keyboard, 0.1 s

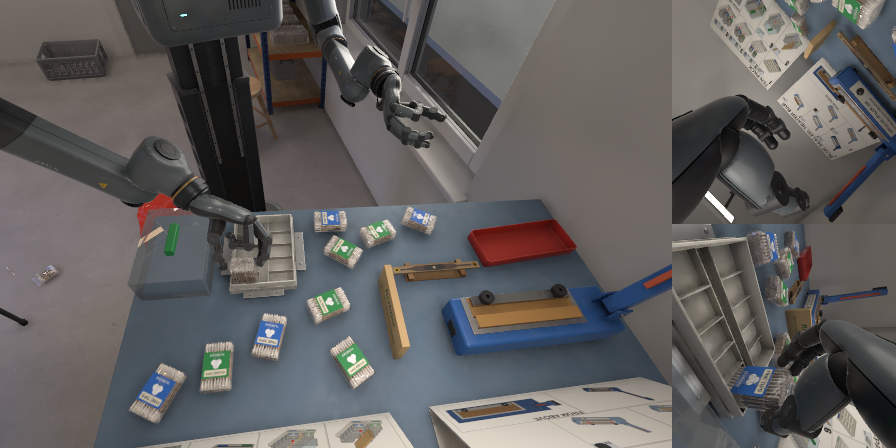R -135 540 330, 18 73 -65, 98 -6 21, 53, tips 17 12 124, 27 81 125, 6 81 125, -13 40 63. L 225 380 563, 86 -1 -51, 51 -9 86, 62, tips 17 -8 124, 27 -86 125, 6 -86 125, -13 -40 67. Camera 617, 6 78 62, 100 -8 0

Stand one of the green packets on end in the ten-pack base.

R> r9 w2 L> d2 f3 j4
